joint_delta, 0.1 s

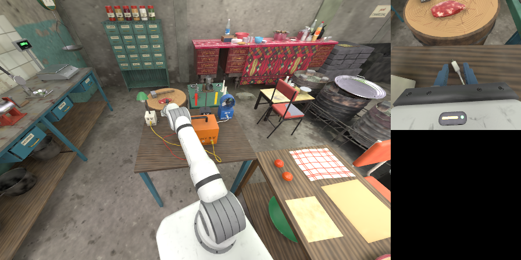R joints 2 75 50 134 -11 53, 941 -67 31, 72 -17 -67, -22 -97 0, 34. Torso joints 523. Base. Camera -2 115 757, 64 -30 -70, -42 -91 0

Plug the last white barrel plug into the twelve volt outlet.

R503528456571495427500 B500500500
